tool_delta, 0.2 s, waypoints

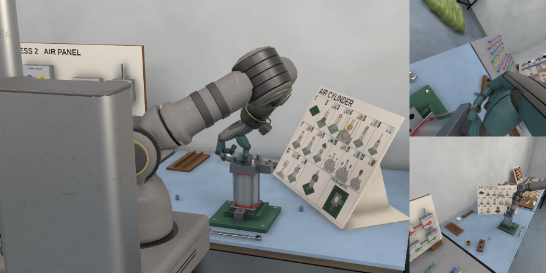R 57 464 1397, 5 98 17, -96 0 28, 4, tips 15 25 91, 16 47 92, 6 36 62. Base. Camera 1414, -1 27 96, 100 2 0

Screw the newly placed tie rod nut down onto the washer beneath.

R500498500502500513496t501517491i502488491m500500498
